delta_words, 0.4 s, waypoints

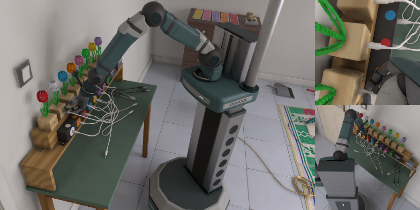R -365 794 977, -73 44 -52, 17 86 49, 0, tips 17 36 106, 19 56 109, 6 45 63. Base. Camera 1040, 4 59 81, 100 -7 0

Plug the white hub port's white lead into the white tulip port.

R right 0 tipaway 0 open 22t499485501i498518498m500498506 B500500500
